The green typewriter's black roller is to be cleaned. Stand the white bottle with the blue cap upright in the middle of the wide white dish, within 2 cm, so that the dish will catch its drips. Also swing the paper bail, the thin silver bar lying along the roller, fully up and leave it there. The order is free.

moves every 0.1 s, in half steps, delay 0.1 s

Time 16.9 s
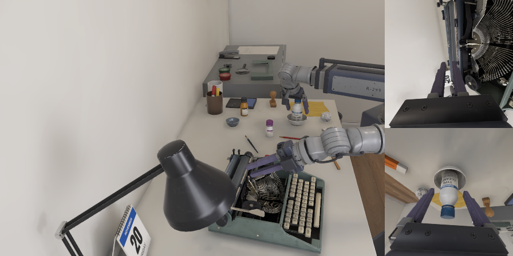C527 R602670601533586540422501563079e602616562 L527647458418549530546587483015e603616439

R478444471532500475500
R475438470532500475500
R477434468532500475500
R475430468532500475500
R474428466532502475500
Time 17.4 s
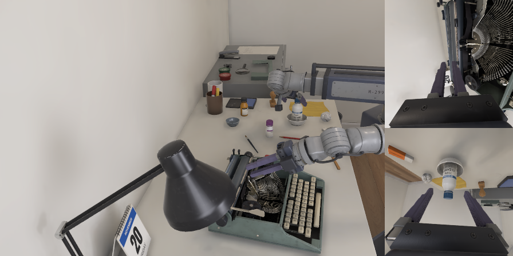C527 R596656594549563561422500563080e590616547 L527647458418549530546587483015e603616439

R475428468528502476500
R481440473523500480500
R487458481517500486500
R495478491508500493500
R499490496
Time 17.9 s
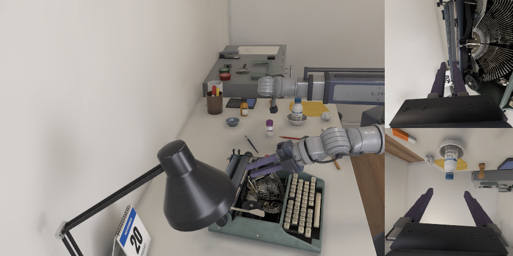C527 R591643588557542570422500563080e580616537 L527647458418549530546587483015e603616439

hold
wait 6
L499510503498502494500
L497522505496502489500
L494532508494500483500
L490534509492500482500
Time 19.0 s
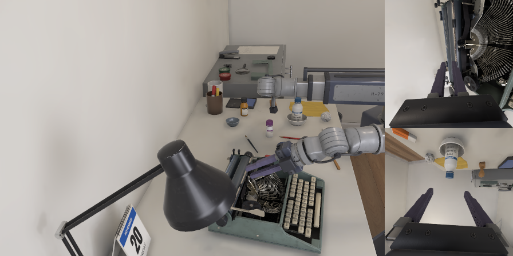C527 R591642588558541571422500563080e579616537 L527649458420551530548586482015e601616439

L486534509492500482500
L482532508494500481500
L484526508495500485500
L487516506497500491500
L491510503498500492500
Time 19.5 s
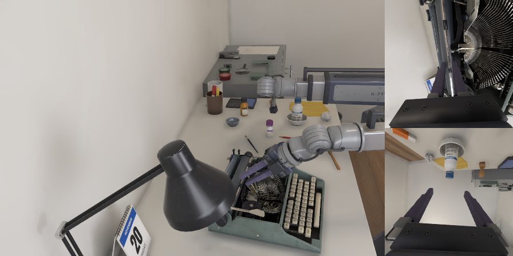C527 R591642588558541571422500563080e579616537 L523657461429565527561576477015e592616443

L492508502498500494500
hold
hold
hold
hold
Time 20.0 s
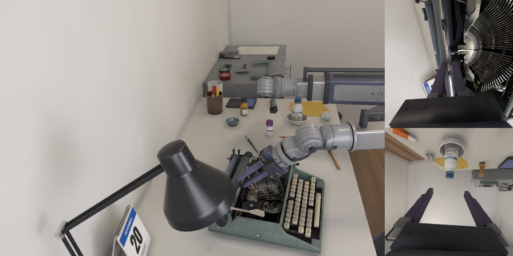C527 R591642588558541571422500563080e579616537 L521659462432569526564573475015e589616444

hold
L501498497500500500485
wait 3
L502498499
hold
L502498499500500500500
L502492499501500504500
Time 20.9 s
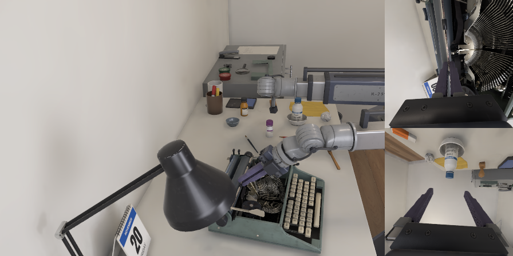C527 R591642588558541571422500563080e579616537 L521659462432568526564573476005e589616444

L500484500505500509500
L496474501507502515500
L491466503508502518500
L481462506506500519500
L473464509506500519500
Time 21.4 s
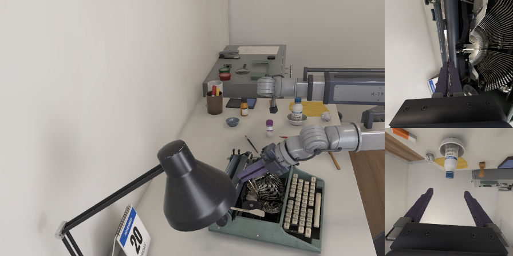C527 R591642588558541571422500563080e579616537 L521655462427562528559578478005e591616443

L468472511505500515500
L466480513504500511500
L470488512
L474494511
L481498506
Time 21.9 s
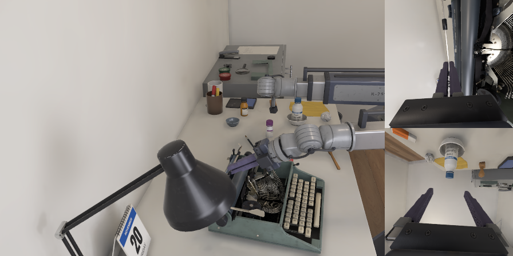C527 R591642588558541571422500563080e579616537 L513649465420553530549585482003e588616444

L489500504
hold
hold
hold
L502500499500502500512
hold
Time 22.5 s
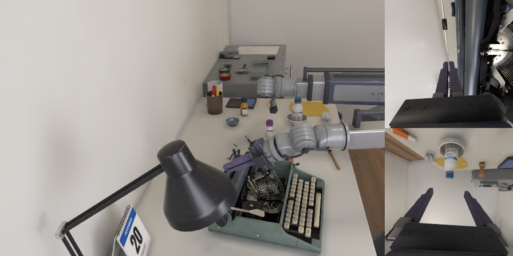C527 R591642588558541571422500563080e579616537 L511649466421553530549585482003e585616445

hold
L502500499500500500500
hold
hold
L507492496501500504500
